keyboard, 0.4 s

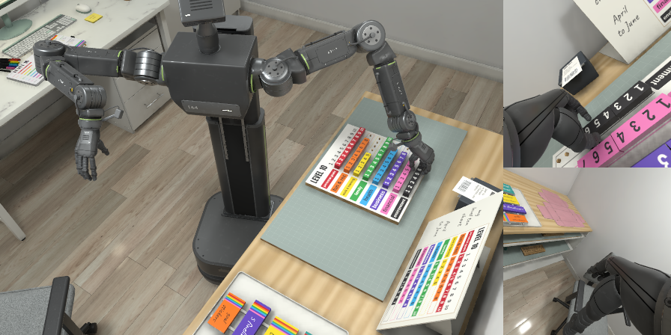R -522 975 908, 0 100 0, -21 0 -98, 81, tips 13 -10 103, 18 89 104, 3 90 105, -11 90 102, -24 88 86. L 482 1225 1038, 0 100 0, -84 0 54, 13, tips 13 -20 104, 13 -55 105, 6 -36 56, -8 -31 52, -17 -33 46. Base. Camera 2099, -6 75 66, 100 8 0

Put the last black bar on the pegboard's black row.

L> a19 r27 s7 q8 x1 thumb 0 -1 0 index 0 -2 0 middle 0 1 5 ring 0 -1 1 little 0 0 2
